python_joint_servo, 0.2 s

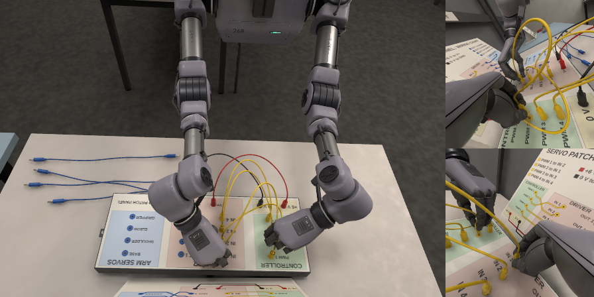R joints 64 -5 39 30 -75 -21, 733 -103 82, -15 29 -95, 86 51 2, 4, tips 15 36 124, 21 56 126, 5 55 125, -11 49 122, -29 50 109. L joints 62 -9 43 40 -82 -54, 700 28 83, -2 -24 -97, -42 88 -21, 3, tips 15 -37 124, 21 -59 126, 5 -52 124, -12 -43 56, -28 -40 51. Torso joints 354. Base. Camera 996 -132 839, -61 3 -79, -1 100 4
right.servo_j([1.115, -0.084, 0.681, 0.516, -1.311, -0.364])
right.gripper.move(0.004)
right.move_thumb(0.015, 0.036, 0.124)
right.move_index(0.021, 0.056, 0.126)
right.move_middle(0.005, 0.055, 0.125)
right.move_ring(-0.011, 0.049, 0.122)
right.move_little(-0.029, 0.050, 0.109)
left.servo_j([1.075, -0.157, 0.751, 0.697, -1.429, -0.936])
left.gripper.move(0.003)
left.move_thumb(0.015, -0.037, 0.124)
left.move_index(0.021, -0.059, 0.126)
left.move_middle(0.005, -0.052, 0.124)
left.move_ring(-0.012, -0.043, 0.056)
left.move_little(-0.028, -0.040, 0.051)
torso.move(0.354)
base.move(0.000, 0.000, 0.000)

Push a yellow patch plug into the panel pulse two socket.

right.servo_j([1.114, -0.084, 0.672, 0.517, -1.304, -0.369])
right.gripper.move(0.000)
right.move_thumb(0.019, 0.060, 0.114)
right.move_index(0.019, 0.035, 0.116)
right.move_middle(0.005, 0.051, 0.123)
left.servo_j([1.075, -0.157, 0.739, 0.698, -1.421, -0.944])
left.gripper.move(0.000)
left.move_thumb(0.017, -0.055, 0.117)
left.move_index(0.020, -0.047, 0.122)
left.move_middle(0.005, -0.045, 0.121)
left.move_little(-0.027, -0.040, 0.051)
